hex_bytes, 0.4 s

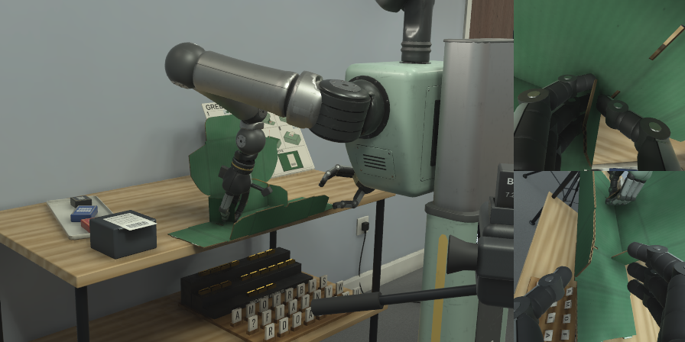R 221 482 1838, -90 34 -29, -44 -78 44, 59, tips 0 -39 145, 23 38 147, 0 38 147, -23 38 146. L -77 516 1711, -28 94 22, -37 11 -92, 0, tips 0 5 143, 23 -12 145, 0 -10 146, -23 -8 147. Base. Camera 1302, 0 22 97, 100 -1 0

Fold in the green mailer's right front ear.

82590294B800800800865800800800800800800800800800800800800800800800800800800FFF800800800800800800800800800800800800800800800
